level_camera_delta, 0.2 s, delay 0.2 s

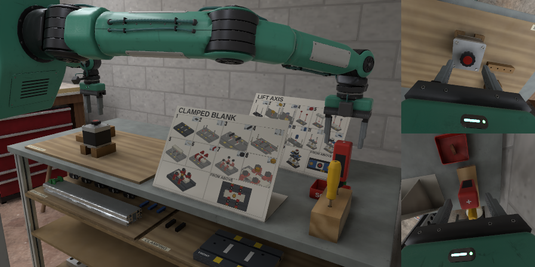R 389 261 838, -1 100 0, 84 1 -55, 74. L -456 288 1358, 0 100 0, -84 0 54, 64. Base. Camera 490, 0 28 96, 100 0 0

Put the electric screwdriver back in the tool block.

R500467500500500500500 L501477500500500500500 B500500500
